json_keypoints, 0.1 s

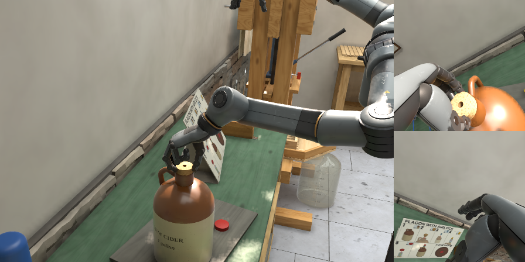R 553 30 1481, 0 0 -100, 100 0 0, 96, tips 17 -13 122, 29 106 124, 6 107 125, -18 107 121. L 452 537 1113, 1 0 -100, -86 -52 -1, 36, tips 14 -20 123, 26 -73 125, 6 -71 124, -14 -43 56. Camera -70 1270 1622, 50 -76 -41, -83 -56 3
{"right": {"points": [552.8, 29.5, 1601.2, 495.1, 29.7, 1481.1, 611.1, 29.8, 1481.4], "thumb": [16.8, -12.7, 121.9], "index": [29.1, 105.9, 123.5], "middle": [5.6, 107.0, 124.6], "ring": [-18.0, 106.8, 121.1]}, "left": {"points": [450.4, 537.3, 1233.2, 428.3, 523.0, 1112.9, 475.9, 551.6, 1113.6], "thumb": [14.5, -20.2, 123.0], "index": [25.9, -73.2, 124.6], "middle": [5.6, -71.3, 124.1], "ring": [-13.5, -42.7, 56.4]}}

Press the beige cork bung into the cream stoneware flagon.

{"right": {"points": [557.3, 31.8, 1599.7, 499.1, 31.8, 1479.8, 615.1, 31.8, 1479.6]}, "left": {"points": [452.2, 538.2, 1221.0, 435.1, 526.6, 1101.0, 470.0, 547.9, 1101.0], "thumb": [20.1, -58.1, 109.1], "index": [24.0, -51.6, 118.8], "middle": [5.6, -54.5, 118.1], "ring": [-13.4, -42.7, 56.3]}}
